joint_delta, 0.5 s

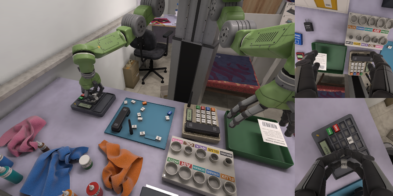R joints -1 -3 61 32 129 113 -31, 532 -248 81, -4 -25 -97, -99 10 1, 0, tips 18 -4 146, 18 9 146, -18 15 146, -18 -14 146. L joints 37 -25 84 55 118 150 -164, 393 430 217, 0 0 -100, 42 -91 0, 126, tips 18 74 147, 18 -74 147, -18 -74 147, -18 74 147. Torso joints 779. Base. Camera 805 339 579, -57 -47 -68, -61 79 -3

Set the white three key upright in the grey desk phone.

R590545443479586335259500t500502499i500496498m500496499r500504499 L501500501500500500500500 B500500500
